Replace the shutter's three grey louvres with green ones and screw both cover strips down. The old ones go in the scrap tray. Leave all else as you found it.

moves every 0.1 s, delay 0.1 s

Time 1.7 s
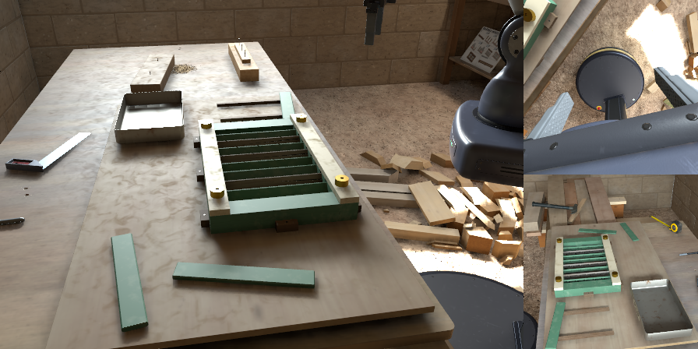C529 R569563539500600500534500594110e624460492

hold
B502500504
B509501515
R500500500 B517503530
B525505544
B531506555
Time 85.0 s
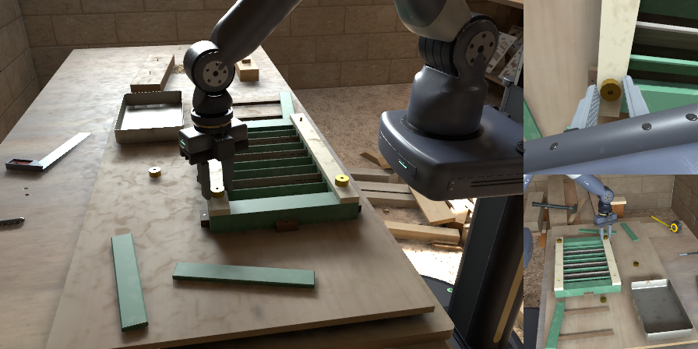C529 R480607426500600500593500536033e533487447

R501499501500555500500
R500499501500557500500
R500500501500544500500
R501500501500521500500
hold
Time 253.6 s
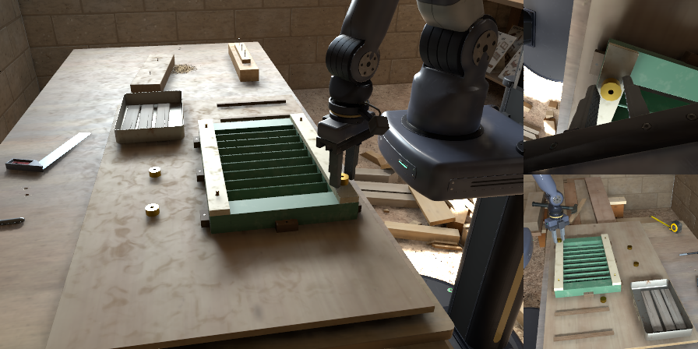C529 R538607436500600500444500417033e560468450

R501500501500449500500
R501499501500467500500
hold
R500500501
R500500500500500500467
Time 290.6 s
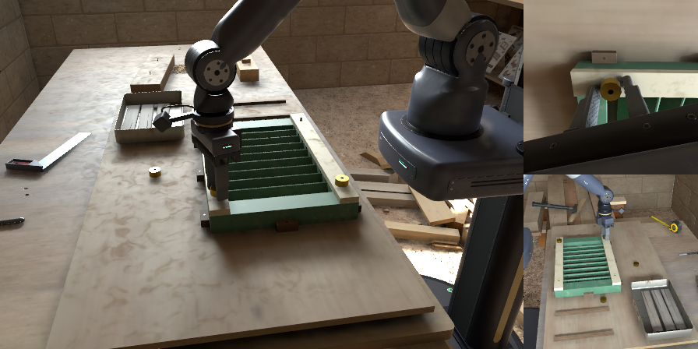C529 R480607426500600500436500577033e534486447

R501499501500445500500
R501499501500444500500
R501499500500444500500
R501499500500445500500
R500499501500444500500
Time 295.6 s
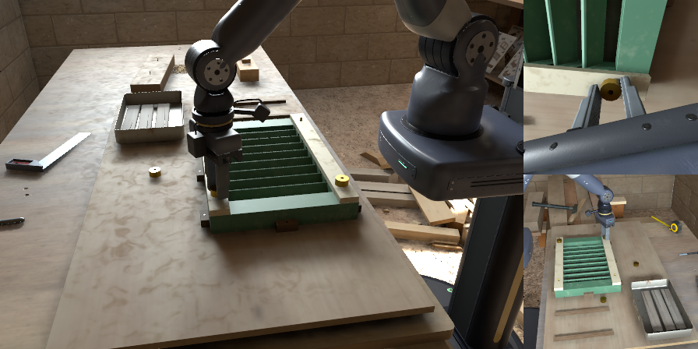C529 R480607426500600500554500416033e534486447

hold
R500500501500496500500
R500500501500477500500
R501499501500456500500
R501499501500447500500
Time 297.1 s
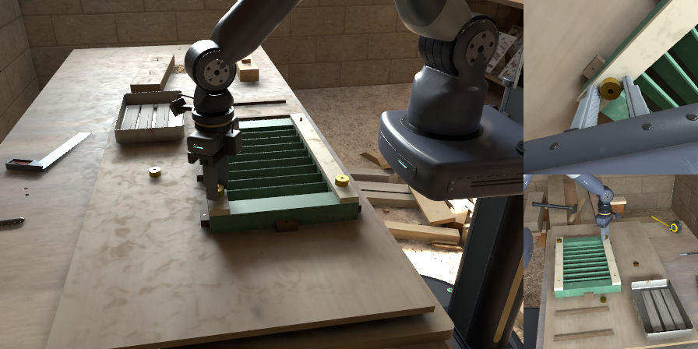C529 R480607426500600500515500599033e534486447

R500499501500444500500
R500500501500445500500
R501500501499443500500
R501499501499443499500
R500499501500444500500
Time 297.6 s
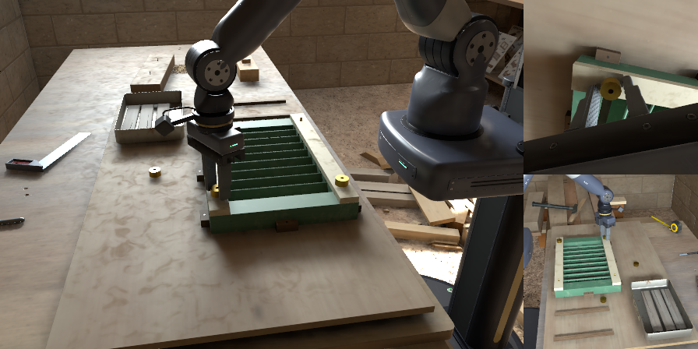C529 R480607426500600500421500562033e534486448

R500499500500445500500
R501499500500443500500
R501499501500443500500
R501500501500444500500
R501500501499445500500
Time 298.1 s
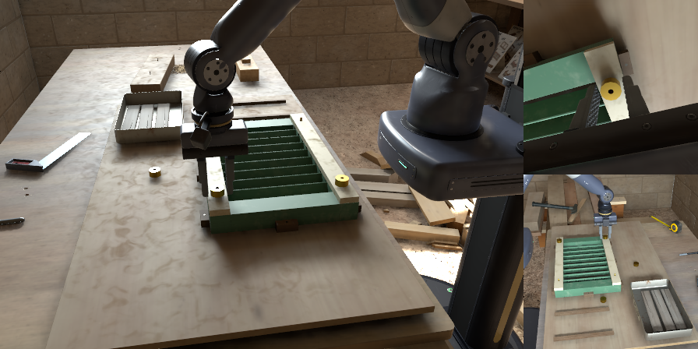C529 R480607426500600500407500463033e534487447

R501499501499444500500
R501499501500444500500
R501499500500449500500
R501499500500468500500
R501499501500487500500
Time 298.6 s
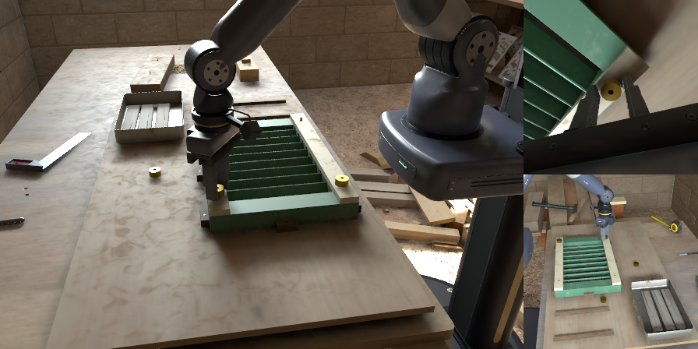C529 R480607426500600500471500404033e534486447

hold
R500499501500500500467
hold
hold
R501500501
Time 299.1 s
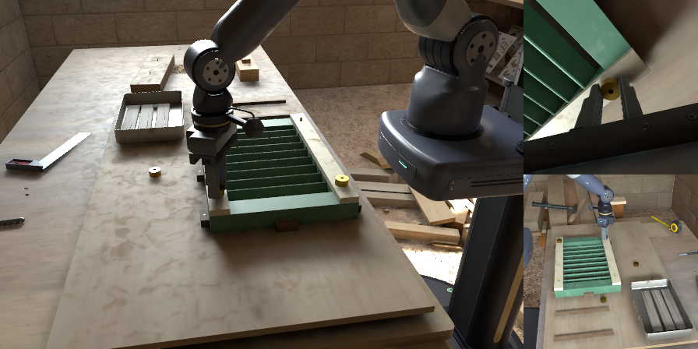C529 R480607426500600500473500404023e534487447

R501500501499504500500
R501500501500524500500
R501500501500545500500
R501500501500553500500
R501500501501556500500
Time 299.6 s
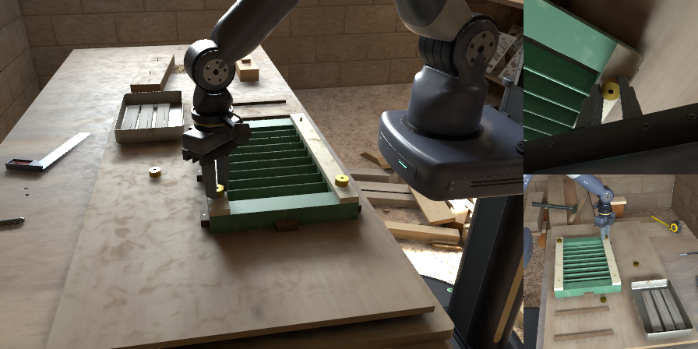C529 R480607426500600500427500431023e534486448

R501500501501557500500
R501500501501555500500
R501500501501555500500
R501500501501557500500
R501500501501557500500
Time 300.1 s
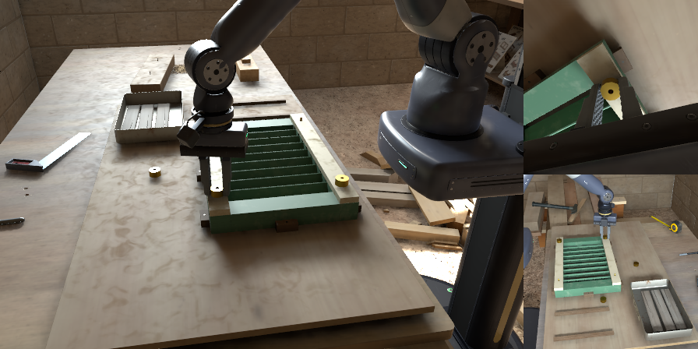C529 R480607426500600500404500529023e534486448

R501500501501556500500
R501500501500557500500
R501500501500556500500
R501500501500557500500
R501500501501556500500
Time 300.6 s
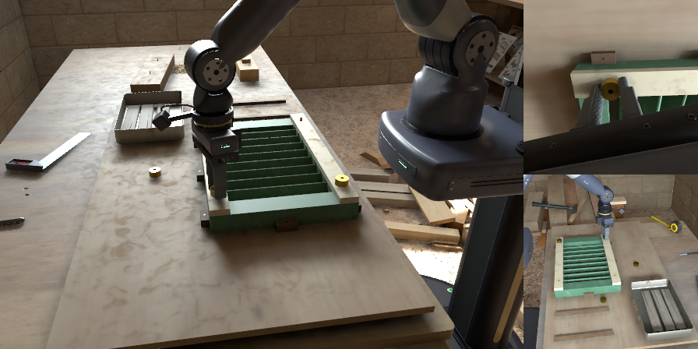C529 R480607426500600500477500597023e534486448

R501500501501557500500
R501500501501556500500
R501500501501556500500
R501500501501555500500
R501500501501557500500
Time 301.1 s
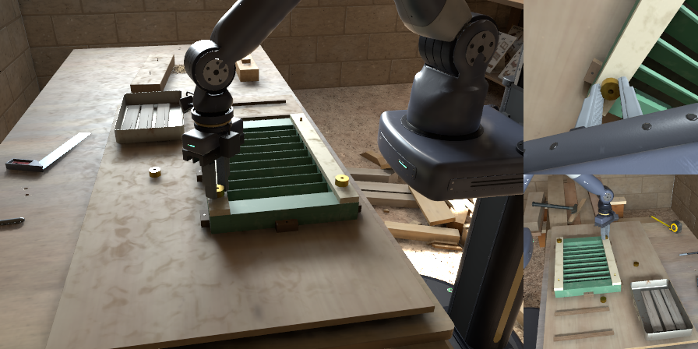C529 R480607426500600500573500568023e534487448

R501500501501556500500
R501500501501556500500
R501500501501556500500
R501500501501556500500
R501500501501556500500
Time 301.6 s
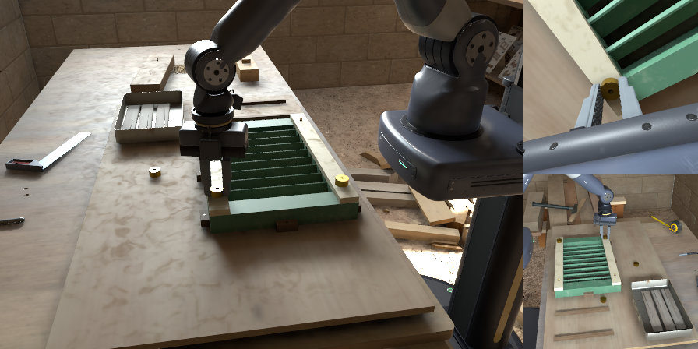C529 R480607426500600500598500481023e534486448

R501500501500556500500
R501500501500553500500
R501500501500532500500
R501500501500512500500
hold
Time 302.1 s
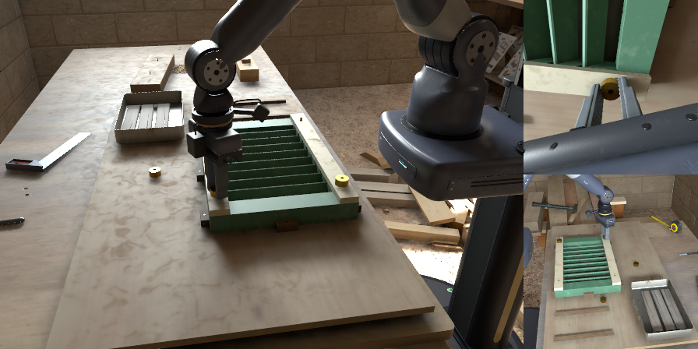C529 R480607426500600500553500415023e534486448

hold
R501500501500499500510
hold
hold
hold
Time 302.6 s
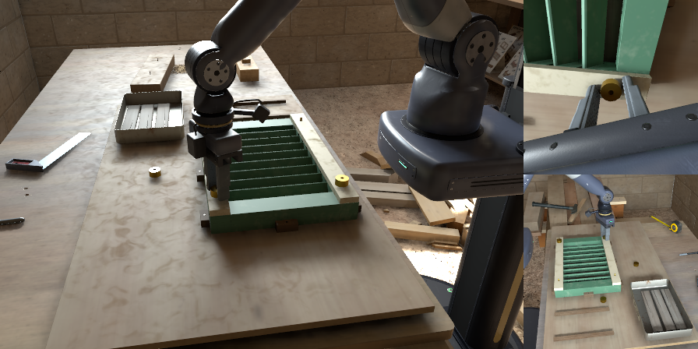C529 R480607426500600500554500416033e533487448

R501499500500496500500
R501499500500477500500
R500499501500456500500
R500499501500446500500
R501499501500445500500
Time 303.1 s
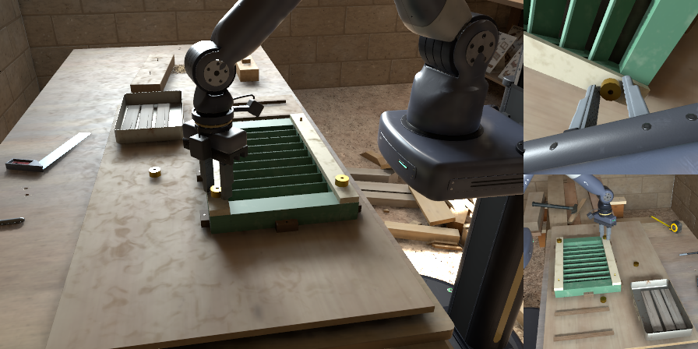C529 R480607426500600500589500455033e533487447

R501499500499444500500
R501499501499443500500
R500499501500444500500
R501499501500445500500
R501500500500444500500
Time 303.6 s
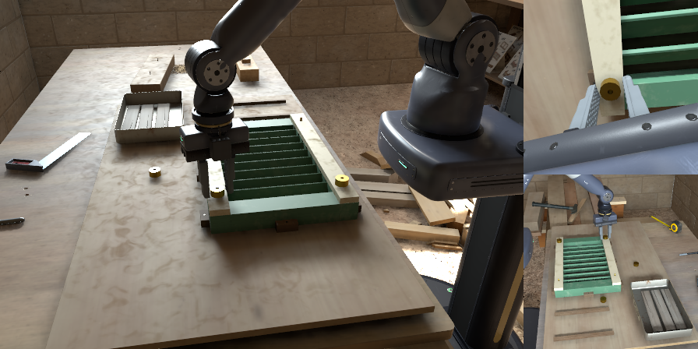C529 R480607426500600500583500555033e534486447

R501500501500444500500
R500499501500444499500
R500499501500445499500
R501499501499444500500
R501499501499444500500
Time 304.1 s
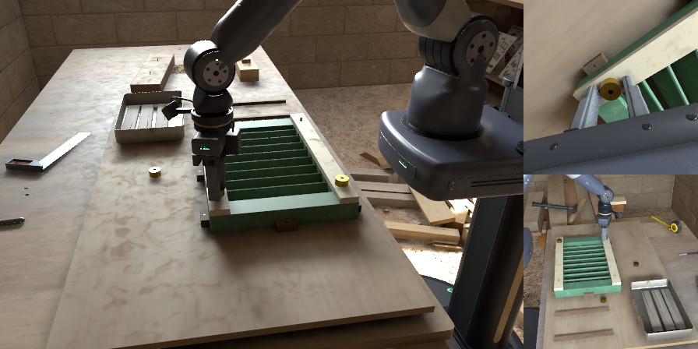C529 R480607426500600500495500600033e534487447

R501499501500443500500
R501500500500445500500
R501500500500443500500
R500499501500443500500
R500499501499443500500
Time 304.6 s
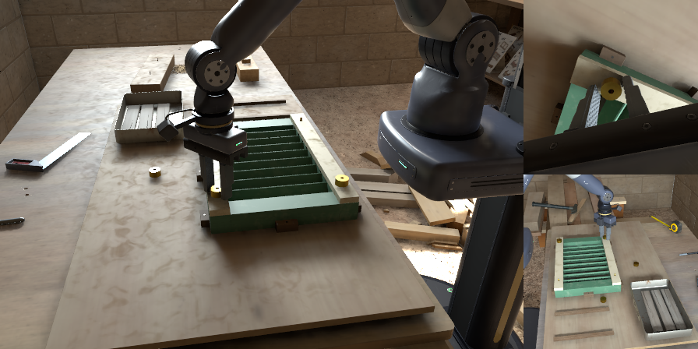C529 R480607426500600500411500545033e534487447

R501499501499444500500
R501499501500444500500
R501499500500444500500
R501499500500444500500
R501500501500445500500
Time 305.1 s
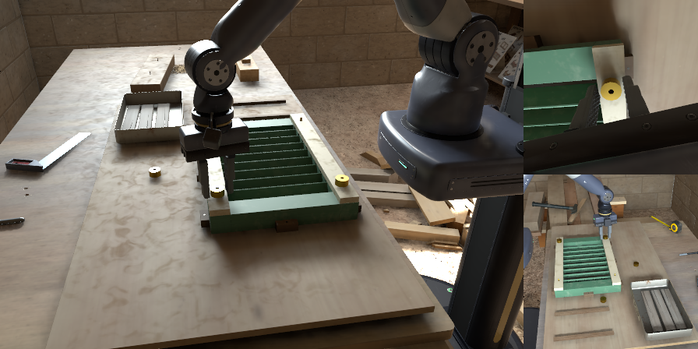C529 R480607426500600500416500445033e534487447

R501500501500444500500
R500499501499447500500
R500499501499468500500
R501499501500488500500
hold
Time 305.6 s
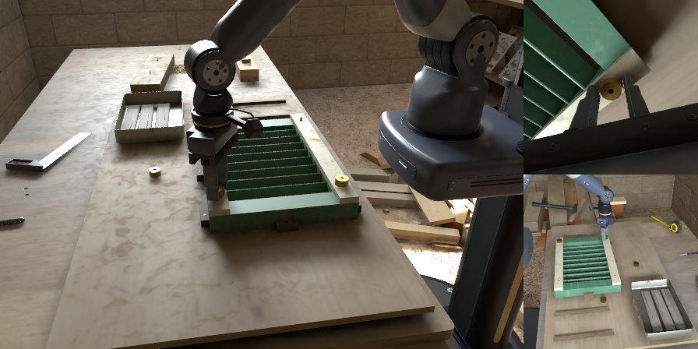C529 R480607426500600500473500404033e533487448

R501499500500500500467
hold
hold
hold
R501500501500504500500
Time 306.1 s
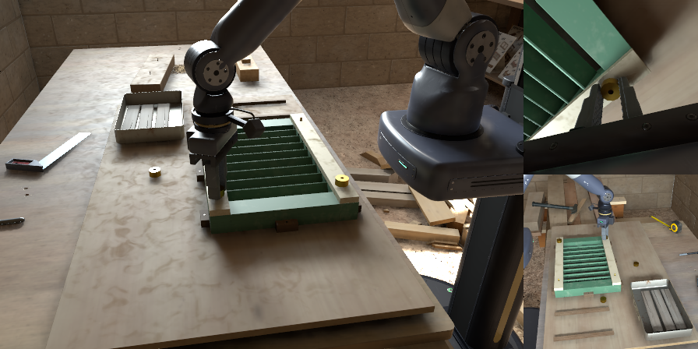C529 R480607426500600500473500404023e533487447

R501500501500523500500
R501500501500544500500
R501500501500555500500
R501500501500557500500
R501500501501556500500
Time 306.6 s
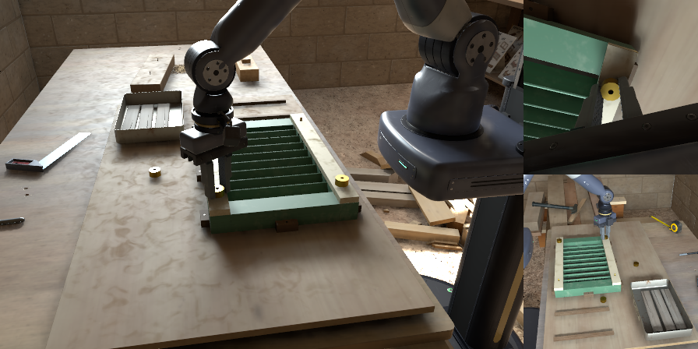C529 R480607426500600499414500449023e533487448

R501500501501556500500
R501500501501556500500
R501500501501556500500
R501500501501556500500
R501500501501556500500
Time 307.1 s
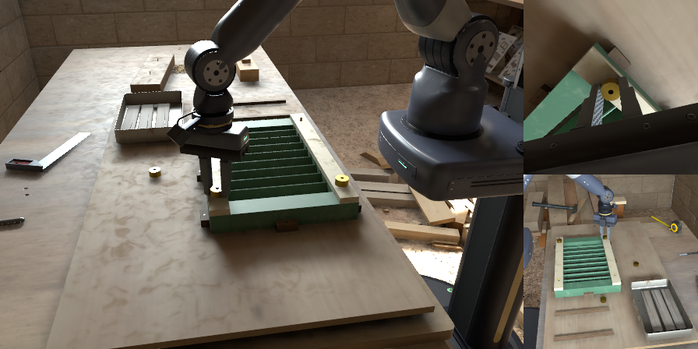C529 R480607426500600500413500549023e533487447

R502500501501556500500
R502500501501556500500
R502500501500556500500
R502500501500557500500
R502500501501555500500
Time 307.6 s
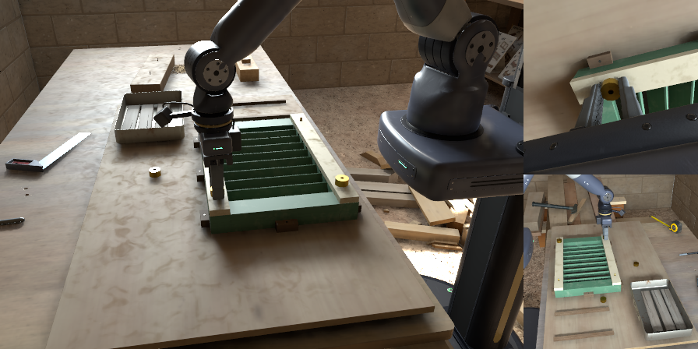C529 R480607426500600500499500600023e533487448

R502500501501555500500
R502500501500556500500
R502500501500556500500
R502500501501555500500
R502500500501555500500
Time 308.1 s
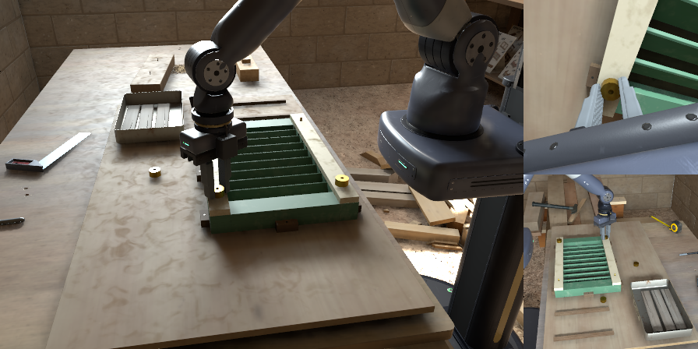C529 R480607426500600500586500552023e533487448

R502500500500556500500
R502500500500556500500
R501500500500557500500
R501500500500557500500
R501500500500557500500
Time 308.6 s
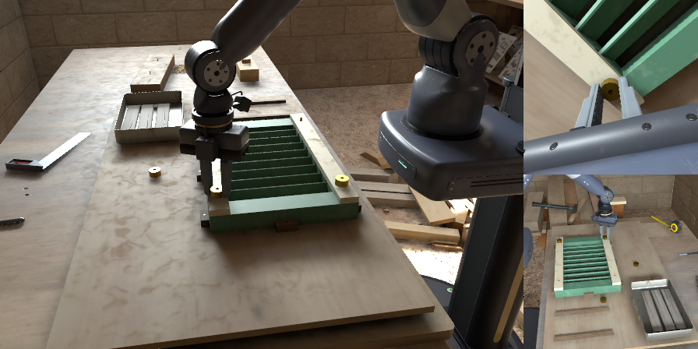C529 R480607426500600500587500452023e533487447

R501500500500552500500
R501500500500533500500
hold
R501500501500502500500
hold
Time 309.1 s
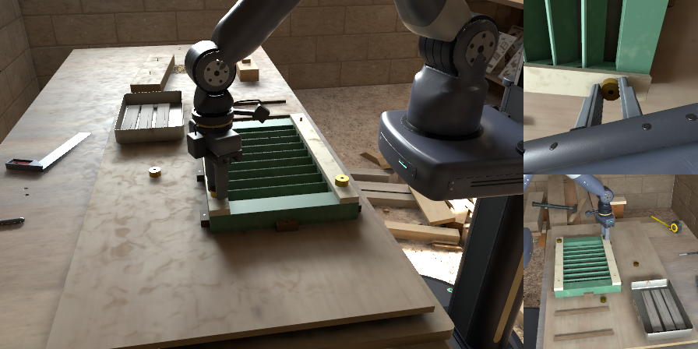C529 R480607426500600500553500415023e533487448

hold
R501500500500499500510
hold
R500499501500500500500
hold
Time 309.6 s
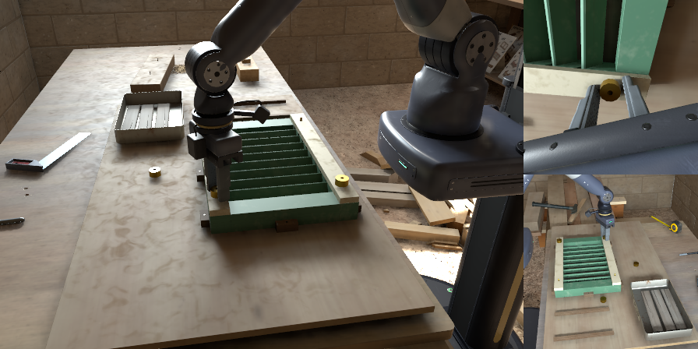C529 R480607426500600500554500416033e533487447

R501499501500497500500
R501499500500479500500
R501499500500459500500
R500499501500449500500
R501499501500448500500
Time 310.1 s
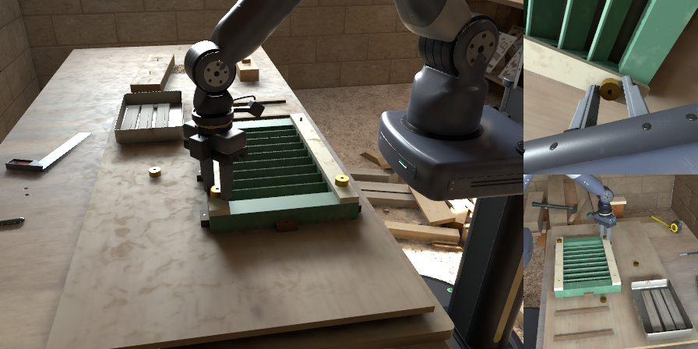C529 R480607426500600500587500451033e533487447

R501499501499448500500
R501499501499448500500
R500500501500448500500
R500500501500449500500
R501499501500449500500
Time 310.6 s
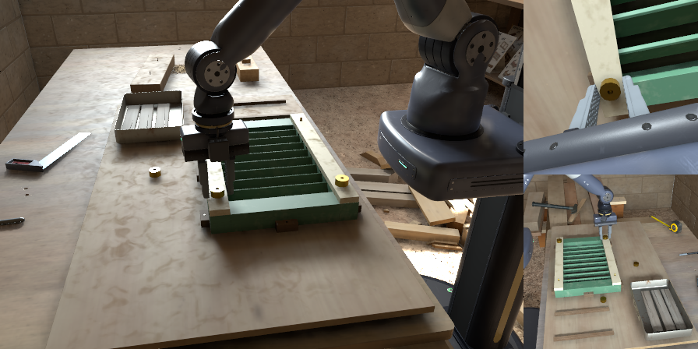C529 R480607426500600500590500544033e533487447

R501499501500448500500
R501499500500447499500
R500499500499447499500
R500499501499449500500
R501500501500449500500
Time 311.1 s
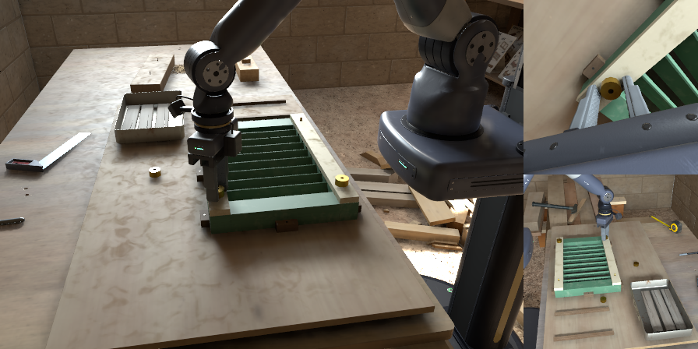C529 R480607426500600500514500599033e533487447

R501500501500448500500
R501499501500447500500
R501499501499449500500
R501499500499448500500
R500499501500449500500
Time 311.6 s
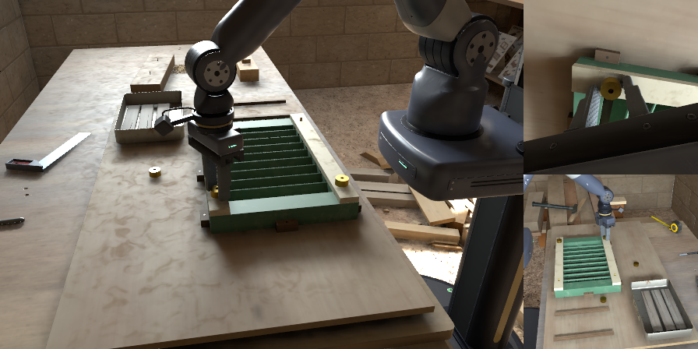C529 R480607426500600500426500568033e533487448

R501499501500452500500
R501500500500469500500
hold
R500499501
R501499501500500500467
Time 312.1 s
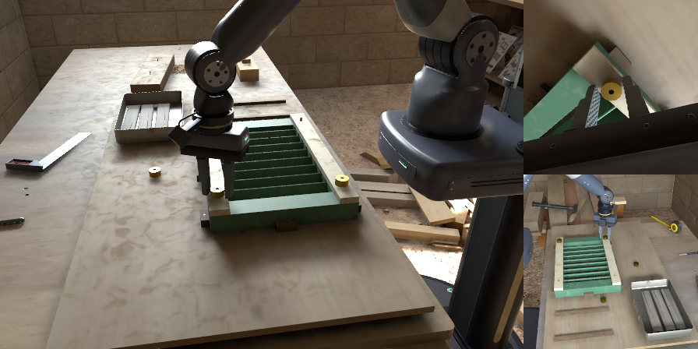C529 R480607426500600500404500527033e533487447

R501499501
hold
hold
R501499501500504500500
R501499501500523500500
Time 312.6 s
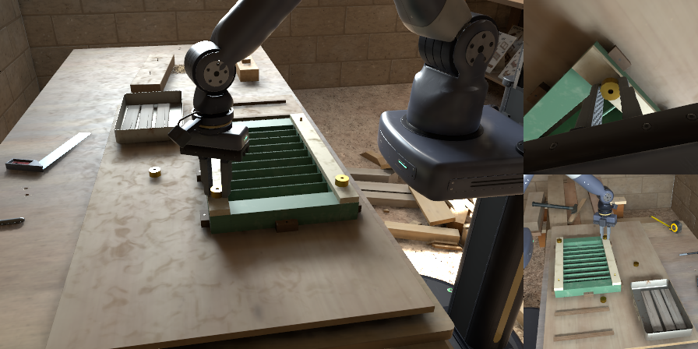C529 R480607426500600500404500529023e533487447

R501499501500543500500
R501499501500553500500
R501499501500555500500
R501499501500555500500
R501499501501556500500
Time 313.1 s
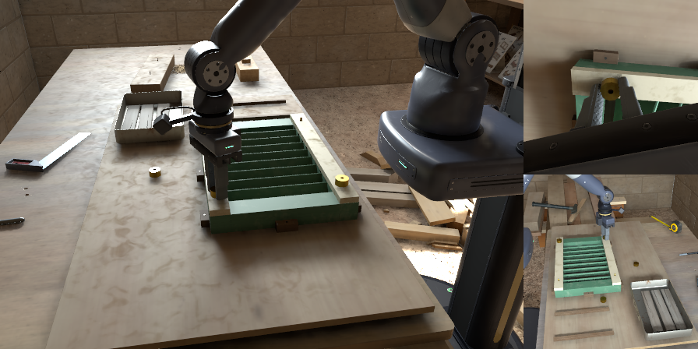C529 R480607426500600500465500594023e533487448

R501499501501556500500
R501499501501554500500
R501499501501554500500
R501499501501556500500
R501499501501555500500
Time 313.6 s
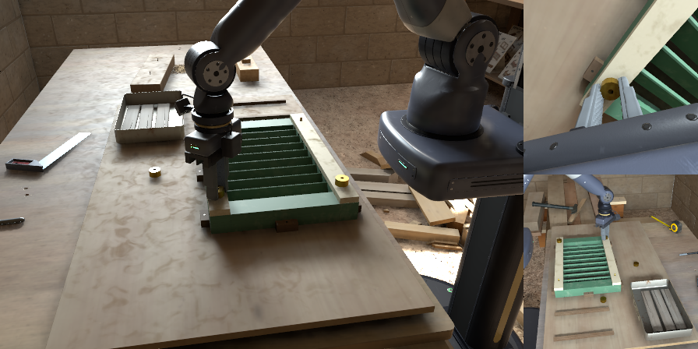C529 R480607426500600499563500578023e533487448

R501499501501555500500
R501499501501554500500
R501499501501555500500
R501499501501555500500
R501499501501556500500
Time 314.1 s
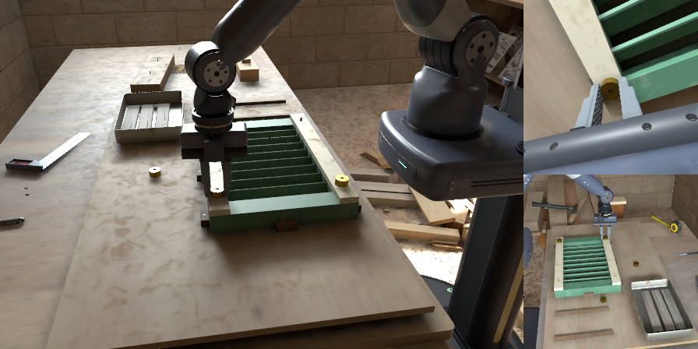C529 R480607426500600500599500487023e533487447

R501499501501555500500
R501499501500553500500
R501499501500535500500
hold
R501499501500504500500
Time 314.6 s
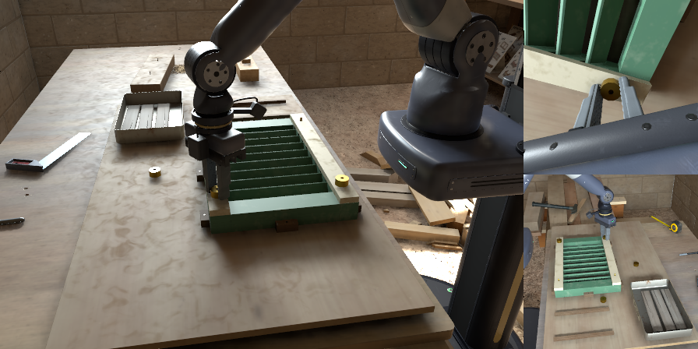C529 R480607426500600500568500427025e533487447

hold
hold
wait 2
R501499500500501500513
hold
hold
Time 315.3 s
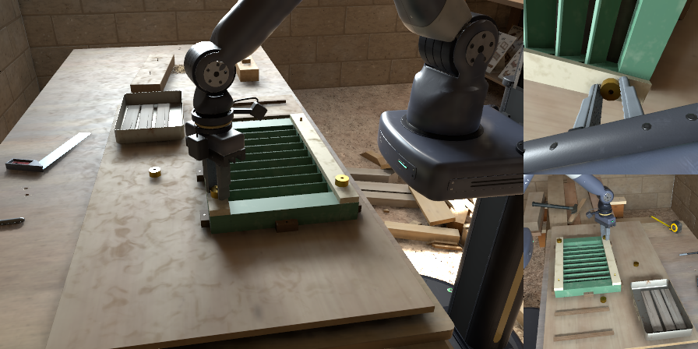C529 R480607426500600500567500426034e533487447

hold
R500493502499496500500
R500481502499490500500
R493476509500478500504
R482484521500462500500
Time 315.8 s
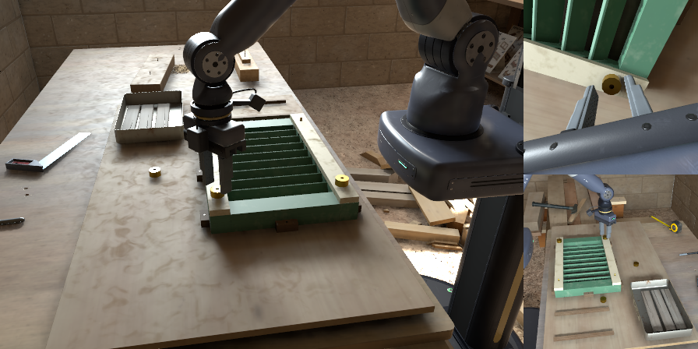C529 R479601428500600500579500438041e536484449

R472493531500451500500
R468498536500447500500
R467499537500445500500
R467499537499446500500
R467500537499447500500
